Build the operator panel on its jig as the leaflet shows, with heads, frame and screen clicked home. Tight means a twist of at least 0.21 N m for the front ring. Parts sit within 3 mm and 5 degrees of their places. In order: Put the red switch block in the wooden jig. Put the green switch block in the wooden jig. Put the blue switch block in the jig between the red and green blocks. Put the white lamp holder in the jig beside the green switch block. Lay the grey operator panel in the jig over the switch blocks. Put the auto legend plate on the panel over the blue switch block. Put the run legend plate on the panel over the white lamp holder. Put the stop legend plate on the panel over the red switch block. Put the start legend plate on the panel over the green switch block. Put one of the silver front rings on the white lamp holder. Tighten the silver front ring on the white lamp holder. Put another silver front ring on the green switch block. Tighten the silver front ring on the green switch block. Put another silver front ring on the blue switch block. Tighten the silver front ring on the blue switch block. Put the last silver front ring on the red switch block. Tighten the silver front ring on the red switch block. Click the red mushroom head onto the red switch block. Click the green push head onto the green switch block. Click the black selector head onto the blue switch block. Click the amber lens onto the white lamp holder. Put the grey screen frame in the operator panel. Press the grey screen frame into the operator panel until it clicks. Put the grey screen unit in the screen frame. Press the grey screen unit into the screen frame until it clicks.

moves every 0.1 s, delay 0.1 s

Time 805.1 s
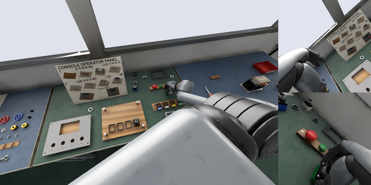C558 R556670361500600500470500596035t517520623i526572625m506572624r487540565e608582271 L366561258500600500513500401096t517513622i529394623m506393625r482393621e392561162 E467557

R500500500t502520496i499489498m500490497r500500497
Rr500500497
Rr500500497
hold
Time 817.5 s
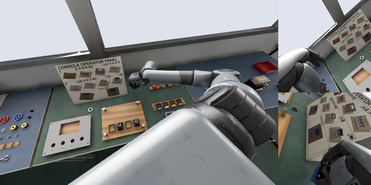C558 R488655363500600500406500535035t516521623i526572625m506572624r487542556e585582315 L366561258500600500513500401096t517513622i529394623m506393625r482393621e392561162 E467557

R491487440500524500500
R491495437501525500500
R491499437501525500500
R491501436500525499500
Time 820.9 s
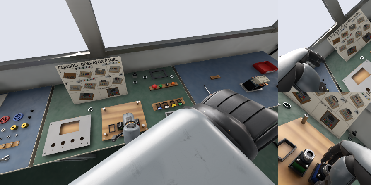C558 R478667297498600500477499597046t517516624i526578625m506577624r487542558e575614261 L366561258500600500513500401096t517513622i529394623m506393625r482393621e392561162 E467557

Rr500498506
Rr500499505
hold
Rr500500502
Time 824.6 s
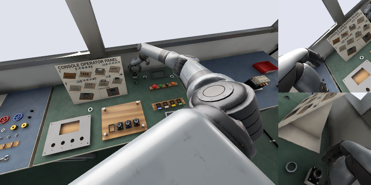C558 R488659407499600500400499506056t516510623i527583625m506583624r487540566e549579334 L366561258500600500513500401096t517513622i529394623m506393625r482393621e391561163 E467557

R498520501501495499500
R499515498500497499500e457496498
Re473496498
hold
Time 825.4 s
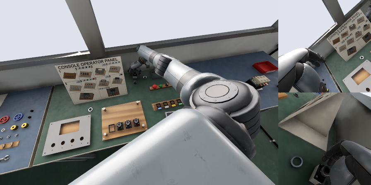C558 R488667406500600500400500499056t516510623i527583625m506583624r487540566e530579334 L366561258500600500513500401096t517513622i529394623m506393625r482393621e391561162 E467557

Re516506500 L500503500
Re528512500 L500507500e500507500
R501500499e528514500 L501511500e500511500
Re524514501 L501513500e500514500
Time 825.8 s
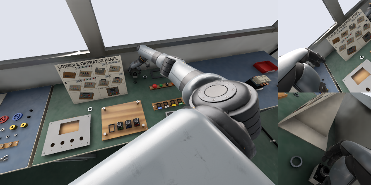C558 R488665407500600500400500499056t516510623i527583625m506583624r487540566e536580334 L366561258500600500513500401096t517513622i529394623m506393625r482393621e392561162 E467557

Re520513501 L500515500e500516500
Re516512501 L499514500e500515500
R499500501e511509501 L499512499e500512500
R500501500e507507500 L500508499e501508500
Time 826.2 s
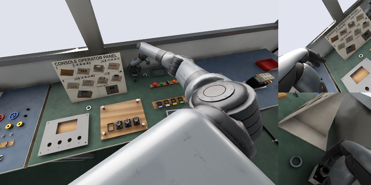C558 R488658406500600500400500499056t516510623i527583625m506583624r487540566e545579334 L366561258500600500513500401096t517513622i529394623m506393625r482393621e392560162 E467557

hold
hold
hold
L500501500
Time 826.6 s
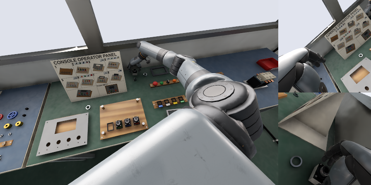C558 R488657406500600500400500499056t516510623i527583625m506583624r487540566e546579334 L366561258500600500513500401096t517513622i529394623m506393625r482393621e391561162 E467557

hold
hold
R499503500
R499506500500499500500
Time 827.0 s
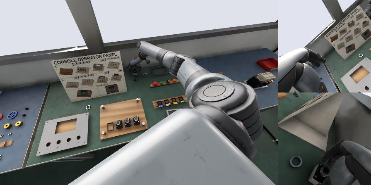C558 R488657407500600500400500499056t516510623i527583625m506583624r487540566e546579334 L366561258500600500513500401096t517513622i529394623m506393625r482393621e392561162 E467557

R499507500
R500506500
hold
hold
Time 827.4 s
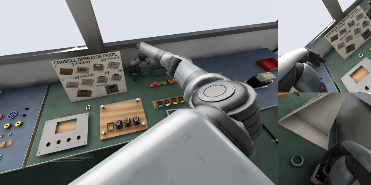C558 R488660406500600500400500498056t516510623i527583625m506583624r487540566e543579334 L366561258500600500513500401096t517513622i529394623m506393625r482393621e392561162 E467557

R500500501t500504500i500497500m500497500
Rt500506500i500495500m500495500
Ri500495500m500495500
Rt500504500i500495500m500495500
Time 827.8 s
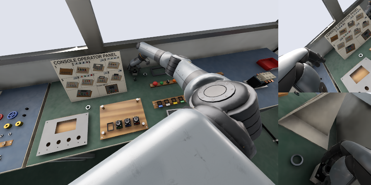C558 R487660407500600500400500498048t516515623i526579625m506579625r487540566e542579334 L366561258500600500513500401096t517513622i529394623m506393625r482393621e392561162 E467557

Rt500504500i500495500m500495500
Ri500495500m500495500
Rt500504500i500495500m500495500
Rt500504500i500495500m500495500
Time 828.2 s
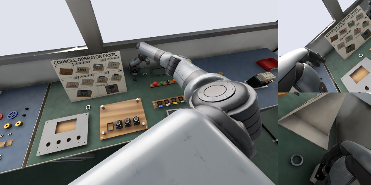C558 R487660407500600500400500498039t516518624i526573625m506573625r487540566e542579334 L366561258500600500513500401096t517513622i529394623m506393625r482393621e392561162 E467557

Rt501503500i500499500m500499500
Rt501511498i500496499m500496498r500500498
Rt502518496i499493498m500493497r500500497
Rt502520496i499491498m500492497r500500497
Rt501520496i499489498m500490498r500500497
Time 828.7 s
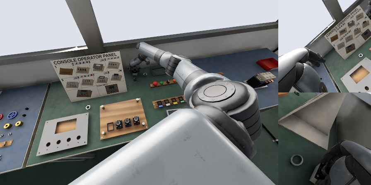C558 R488660407500600500400500498035t517520623i526572625m506572624r487540565e542579334 L366561258500600500513500401096t517513622i529394623m506393625r482393621e392561162 E467557

Rr500500497
Rm500490497r500500497
Rr500500497
hold
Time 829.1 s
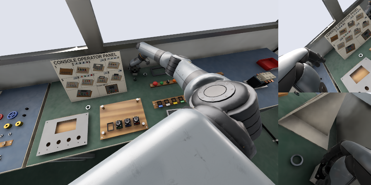C558 R487660407500600500400500498035t516520623i526571625m506571625r487540561e542579334 L366561258500600500513500401096t517513622i529394623m506393625r482393621e392561162 E467557

Rr500501498
hold
hold
R500491500r500501499
R500480499
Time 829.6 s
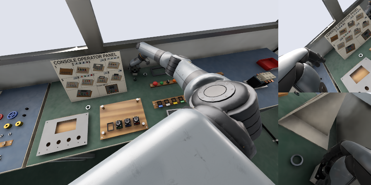C558 R487659407500600500400500498035t516520624i526571625m506571624r487541558e542579334 L366561258500600500513500401096t517513622i529394623m506393625r482393621e392561162 E467557

R501467497
R500458492500500501500
R499451483e543482497
R498452472500500500500e545479495
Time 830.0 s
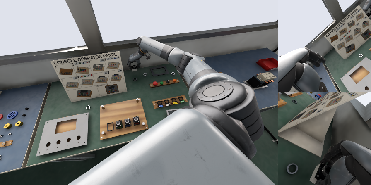C558 R487644404500600500400500498035t516520624i526571625m506571624r487542557e554576334 L366561258500600500513500401096t517513622i529394623m506393625r482393621e392561162 E467557

R497460459e545480490
R496471449e543481486
R496483443
R496492440
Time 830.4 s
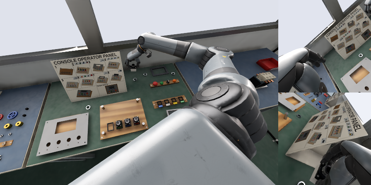C558 R486629385500600501400500498035t516520624i526571625m506571624r487542557e574567330 L366561258500600500513500401096t517513622i529394623m506393625r482393621e392561162 E467557

R494498439
R492500439
R488501439
R485500440
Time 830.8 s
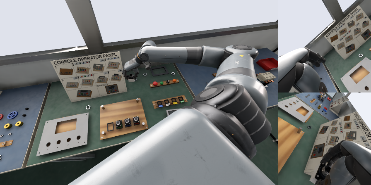C558 R484628358500600501400500498035t516520624i526571625m506571624r487542557e586561324 L366561258500600500513500401096t517513622i529394623m506393625r482393621e392561162 E467557

R482501441
R480501442t503520495r500501499
R476501443
R473501445
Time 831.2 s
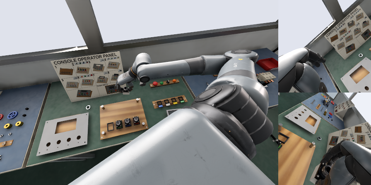C558 R476628333500600500400500498035t516520623i526571625m506571624r486543557e588564321 L366561258500600500513500401096t517513622i529394623m506393625r482393621e392561162 E467557

R472501448500503500500
R473502453500509500500
R476504461500520500500
R481506468500529500500
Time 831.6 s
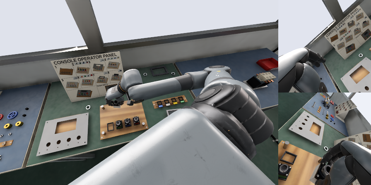C558 R464628311500600500400500508035t517520623i526571625m506571624r486543556e579581320 L366561258500600500513500401096t517513622i529394623m506393625r482393621e392561162 E467557

R483508471501533500500
R484511473501535500500
R485516475501535500500e460540469
R486521477501534499500e461533468
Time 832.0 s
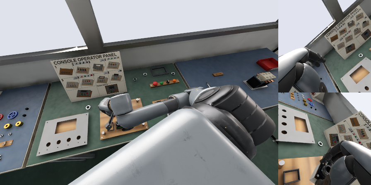C558 R457631300500600500414500550035t517520623i526571625m506571624r486543556e565604309 L366561258500600500513500401096t517513622i529394623m506393625r482393621e391561162 E467557

R489526481501534499500e465528465
R492528485501533500500e470522464
R496528490501530500500e477516468
R498525495501525499500
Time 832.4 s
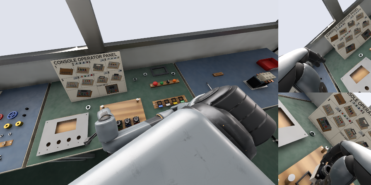C558 R452641292500600500450500586035t517520623i526571625m506571624r486543556e550616294 L366561258500600500513500401096t517513622i529394623m506393625r482393621e392561162 E467557

R500520498500518499500
R500515500500511500500
R501509500500505500500
hold
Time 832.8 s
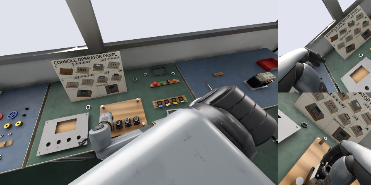C558 R451651291500600500478500597035t517520623i526571625m506571624r486543556e544619285 L366561258500600500513500401096t517513622i529394623m506393625r482393621e392561162 E467557

R501500500501500500500
hold
hold
R500502500500499500500
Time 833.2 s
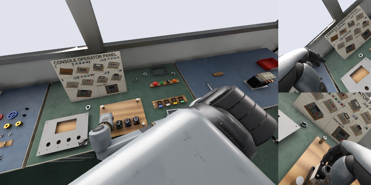C558 R452651291500600501478499598035t517520623i526571625m506571624r486543556e544619285 L366561258500600500513500401096t517513622i529394623m506393625r482393621e392561162 E467557

R501504499500498501500
R501505499
R501505499500499501500
R500506499
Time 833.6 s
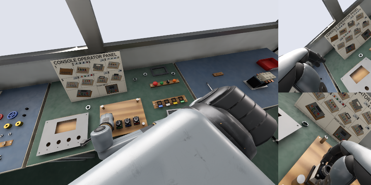C558 R452653290500600501476499597035t517520623i526571625m506571624r486543556e545619285 L366561258500600500513500401096t517513622i529394623m506393625r482393621e392561162 E467557

R500506500
R500505500
R500505500
R500504500t501520496
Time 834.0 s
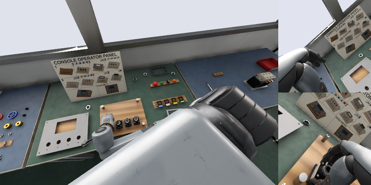C558 R452655290499600501476499597035t517520623i526571625m506571624r486543556e546619285 L366561258500600500513500401096t517513622i529394623m506393625r482393621e392561162 E467557

R500503500t501515497i500492498m500493498
Rt500505499i500497499m500498499
Rt500499500i500501500m500501500
Ri500501500m500501500
Rt501498500i500502500m500502500
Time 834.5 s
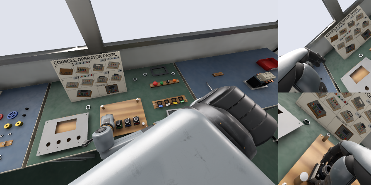C558 R452656290499600501476499597038t516518623i526573625m506573625r486543556e546619285 L366561258500600500513500401096t517513622i529394623m506393625r482393621e392561162 E467557

Rt501498500i500502500m500502500
Rt501495500i501506500m500506500r500499502
Ri501506500m500506500r500499505
Rt500497500r500497506
Rr500498506
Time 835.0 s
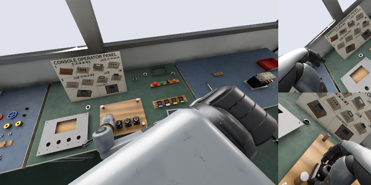C558 R452656290499600501476499597048t517514623i526578625m506578625r487542559e546619285 L366561258500600500513500401096t517513622i529394623m506393625r482393621e392561162 E467557

Rr500499505
hold
Rr500500502
hold
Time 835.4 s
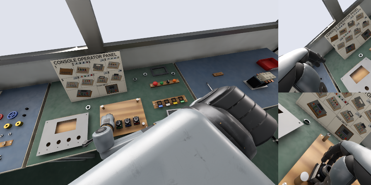C558 R452656290499600501476499597050t517513623i527580625m506580625r487540566e546619285 L366561258500600500513500401096t517513622i529394623m506393625r482393621e392561162 E467557

hold
R500495500
R500489500
R500483500
R500480500e496499503
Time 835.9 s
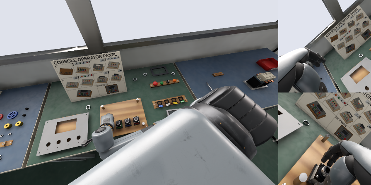C558 R452655290499600501476499597050t517513623i527580625m506580625r487540566e546619285 L366561258500600500513500401096t517513622i529394623m506393625r482393621e392561162 E467557

R500481500e495499504
R500484500
R500491501
R500497500
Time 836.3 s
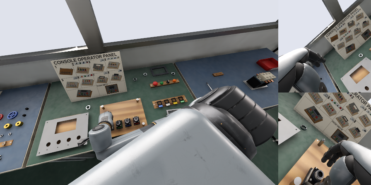C558 R452646290499600501476499597050t517513623i527580625m506580625r487540566e544619286 L366561258500600500513500401096t517513622i529394623m506393625r482393621e392561162 E467557

hold
R500500500
L500499500
R500495500e500494500 L500495500e500495500
R500486500e500486500 L500487500e500487500
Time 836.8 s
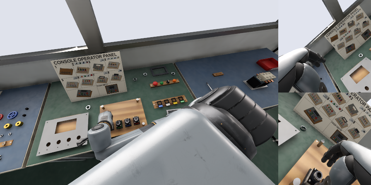C558 R452646290499600501476499597050t517513623i527580625m506580625r487540566e544619286 L366561258500600500513500401096t517513622i529394623m506393625r482393621e392561162 E467557

R500480500e500480500 L501481500e500481500
R501480500e500479500 L501480500e500480500
R501485500e500483500 L500484500e500484500
R500493500e500492500 L500492500e500492500
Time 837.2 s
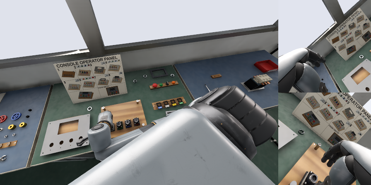C558 R452645290499600501476499597050t517513623i527580625m506580625r487540566e544619286 L366561258500600500513500401096t517513622i529394623m506393625r482393621e392561162 E467557

hold
hold
hold
hold
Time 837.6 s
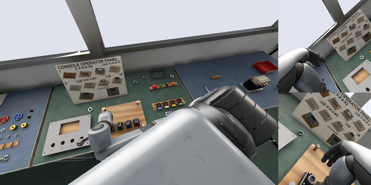C558 R452646290499600501476499597050t517513623i527580625m506580625r487540566e544619286 L366561258500600500513500401096t517513622i529394623m506393625r482393621e392561162 E467557

hold
Lr500501500
Lr502518501
Lr504548490
Lr505561462
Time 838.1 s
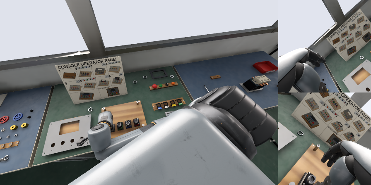C558 R452646290499600501476499597050t517513623i527580625m506580625r487540566e544619286 L366561258500600500513500401096t517513622i529394623m506393625r483399622e392561162 E467557

Lr503544451
Lr501516463
hold
Lr500501494
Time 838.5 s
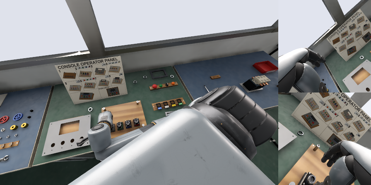C558 R452646290499600501476499597050t517513623i527580625m506580625r487540566e544619286 L366561258500600500513500401096t517513622i529394623m506393625r487460575e392561162 E467557

Rt500498500i500502500m500502500 L500501501t500498501i500502501m500502500r500500495
R496501500500496500500t500493500i501508500m500508500 L499508502500504500500t500495501i500504501m500505500
R491503501500491500500t500487500i501513500m500513500 L499518504500508500500t500496501i500504501m500505500r500499498
R484505502500484500500t500484500i501516500m500516500 L498532508500514500500t500496501i500505500m500505500
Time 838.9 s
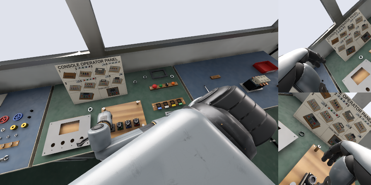C558 R450646290499600501472499596060t517509624i527585625m506585625r487540566e544619286 L366564258500600500509500400096t517509623i529397624m506396625r487460567e391561163 E467557

R477507502499478500500 L497543512500519500500t500494501i500503500m500501500
R471508503499472500500e494490526 L496552514500523500500t500487502i500505501m500504500r500500498
R468509504499468500500e492487530 L495559515500526500500t500499500i500500501m500502500r500500501
R466510503499467500500e490486529 L495562516500527500500i500499500r500500501
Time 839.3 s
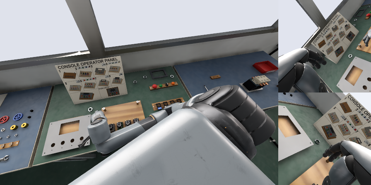C558 R442649291500600501445499583087t517495623i528599625m506598625r487540566e542616294 L365580263500600500484500401085t517502624i528402625m506400625r487460566e391565164 E467557

R466510503499467501500e488485528 L495561516501527500500
R466509503499467501500 L495560515501527500500
R466509504499466500500 L495561515501527500500
R466509504499466500500 L495561515501527500500
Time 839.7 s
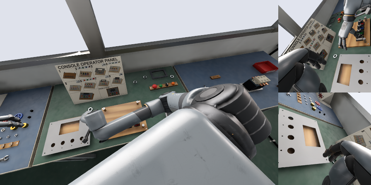C558 R425654292500600500409500541088t517494623i528599625m506599625r487540566e536610306 L363611271500600500441500419087t517505624i528401625m506401624r487460567e387569173 E467557

R467509503499467501500 L496561515500527500500
R470508502499471501500 L496561516500527501500
R474506502499475501500 L496559516501526501500
R480503502499481501500 L496554514501524501500
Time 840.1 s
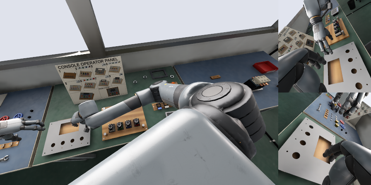C558 R412658293501600501400501495088t517494623i528599625m506599625r487540566e524601316 L361638277501600500414501449087t517505624i528401625m506401624r487460567e384581192 E467557

R487502501499487501500e483484508 L496546511500521501500
R493501500 L498535509500516501500
L499523506500511501500
R501500499500500500500 L500511502
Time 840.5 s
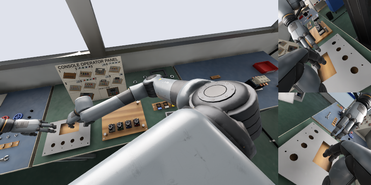C558 R407659293500600500402500479088t517494623i528599625m506599625r487540566e517594319 L360657282501600500403501476087t517505624i528401625m506401624r487460567e386587211 E467557

L500503500
hold
hold
R501508498500499500500 L499509502
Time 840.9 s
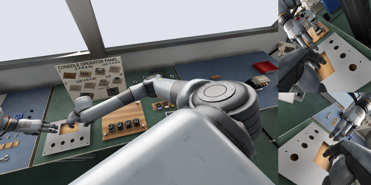C558 R407659293500600500402500479088t517494623i528599625m506599625r487540566e516595319 L359659283500600500402500479087t517505624i528401625m506401624r487460567e386587215 E467557

R501516496500498500500 L500519503
R501522497 L500526503501500500500
R500523498500499500500 L500528502
R501519499 L500523501
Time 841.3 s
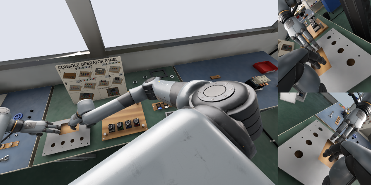C558 R407665292500600500403500478088t517494623i528599625m506599625r487540566e516596317 L359666283500600500402500478087t517505624i528401625m506401624r487460567e388589219 E467557

R501512500 L500514499
R500506500 L500506500
hold
hold
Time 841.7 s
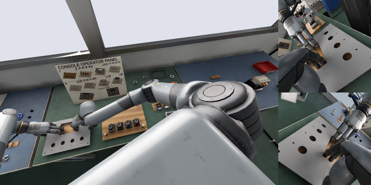C558 R407671292500600500403500477088t517494623i528599625m506599625r487540566e515598315 L359673284500600501402500478087t517505624i528401625m506401624r487460567e390590224 E467557

Rt500503500i500497500m500497500 Lt500497500i500502500m500503500
Rt500506500i500495500m500495500 Lt500495500i500505500m500505500
Ri500495500m500495500 Lt500495500m500505500
Rt500505500i500495500m500495500 Lt500495500i500504500m500505500
Rt500505500i500495500m500495500 Lt500495500i500504500m500505500
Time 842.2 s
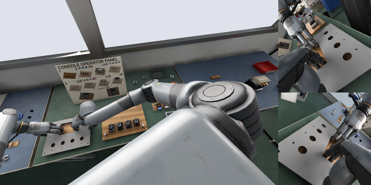C558 R407671292500600500403500477079t517499624i528595625m506595625r487540566e515598315 L359673284500600501402500478080t517501624i528405625m506405624r487460567e390590224 E467557

Rt500505500i500499500m500495500 Lt500495500i500504500m500505500
Rt500505500i500501500m500501500 Lt500495500i500504500m500500501
Rt500506501i500496501m500497500 Lt500496500i500499500m500499500
Rt500518499i499489500m500491499r500501498 Lt500494500i500503500m500504499r500500499
